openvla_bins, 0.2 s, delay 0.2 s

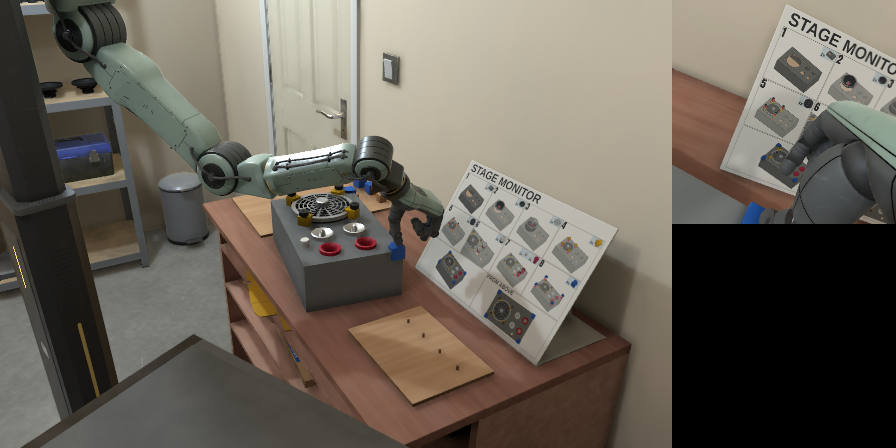R 171 28 1285, -6 80 60, 95 -14 28, 26, tips 20 26 148, 20 88 150, 8 53 89, -13 48 79. Base. Camera 747, -2 -90 -45

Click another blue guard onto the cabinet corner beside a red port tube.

128 118 124 128 128 128 76 128 125 128 128 130 128 128 128 128 128 128 128 128 128 128
